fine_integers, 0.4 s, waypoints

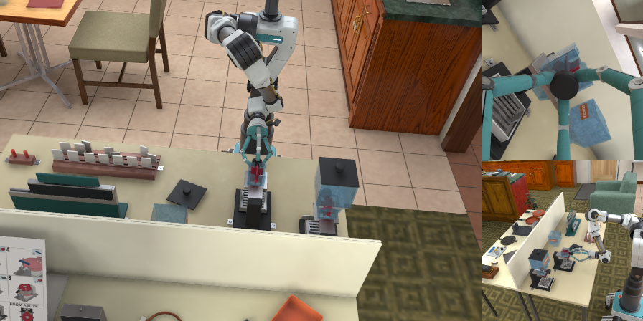R 544 23 168, 99 10 -7, 12 -86 50, 28, tips 0 -18 198, 19 12 199, -17 11 199. Camera 1705 33 1357, -70 -4 -71, -12 99 6
54395,2349,16825,20032,6485,19230,2777,0,-1782,19810,1932,1162,19886,-1698,1148,19860

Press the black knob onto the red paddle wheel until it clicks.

56380,2476,16304,20052,6475,19204,3536,0,1518,18410,-2468,-1438,17586,2502,-1452,17660
